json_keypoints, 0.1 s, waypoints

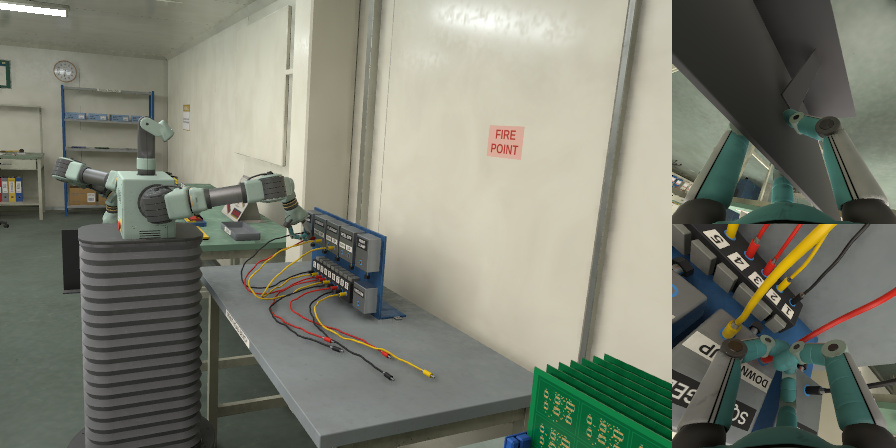R 619 -51 181, 44 -2 -90, -23 96 -14, 0, tips 0 -1 134, -5 -1 119, -7 12 135. L -68 677 51, -1 25 -97, 3 -97 -25, 0, tips 0 7 147, 5 -6 146, -4 -6 145. Base. Camera -198 -2078 650, 41 89 -18, 91 -41 6
{"right": {"points": [565.8, -49.0, 288.6, 621.4, -60.9, 182.4, 616.7, -41.7, 179.7], "thumb": [0.0, -1.3, 134.2], "index": [-4.8, -0.8, 119.0], "middle": [-7.0, 11.7, 135.5]}, "left": {"points": [-66.1, 646.3, 167.3, -67.3, 667.1, 48.7, -68.0, 686.4, 53.8], "thumb": [0.0, 6.8, 146.5], "index": [5.0, -6.0, 146.3], "middle": [-3.9, -6.3, 145.1]}, "base": [0.0, 0.0, 0.000]}

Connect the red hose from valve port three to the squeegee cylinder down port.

{"right": {"points": [575.4, -46.3, 292.5, 632.7, -65.7, 187.4, 624.9, -32.6, 182.7], "thumb": [0.0, 17.3, 115.6], "index": [-3.7, -1.9, 119.5], "middle": [22.0, -13.2, 104.5]}, "left": {"points": [-64.0, 646.2, 171.4, -64.2, 639.4, 45.5, -67.1, 714.3, 65.3], "thumb": [0.0, -30.7, 114.1], "index": [-34.7, 19.9, 97.2], "middle": [33.9, 19.7, 99.1]}, "base": [0.0, 0.1, 0.000]}
